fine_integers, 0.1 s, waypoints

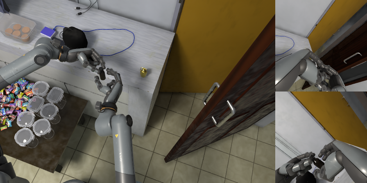R 512 392 1022, -17 97 -15, 99 17 -2, 39, tips 17 19 123, 26 74 124, 6 74 125, -13 41 66. L 505 411 1052, 36 -89 -27, -87 -42 26, 3, tips 19 -33 124, 25 -60 124, 6 -45 63, -14 -43 56. Camera 393 -96 1904, 22 37 -90, 90 -43 4
51239,39235,102180,-11903,-13876,-10035,3852,1725,1902,12336,2601,7403,12441,560,7404,12484,-1315,4066,6632,50513,41056,105237,18041,-8968,11359,287,1901,-3322,12383,2472,-6035,12430,560,-4483,6283,-1356,-4281,5625

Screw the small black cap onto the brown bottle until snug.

51233,39311,102239,-11880,-13880,-10032,3887,1716,1923,12335,2607,7410,12439,560,7396,12488,-1334,4064,6643,50507,41070,105209,18884,-8751,12040,0,2273,-5119,11787,2279,-4224,11662,560,-4485,6273,-1345,-4285,5617
